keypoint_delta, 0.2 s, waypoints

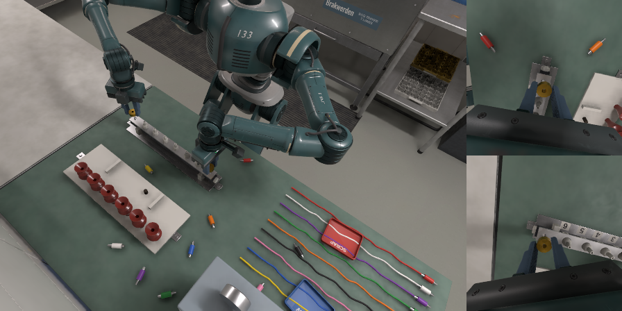R -284 741 677, 0 100 0, 99 0 -15, 27. L -7 741 466, 0 100 0, -62 0 -79, 27. Base. Camera 834, 7 82 57, 100 -9 0

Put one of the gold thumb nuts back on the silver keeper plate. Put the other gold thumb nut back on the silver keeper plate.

R502506503527500496474500504 L503505501515500522482500481 B500500500
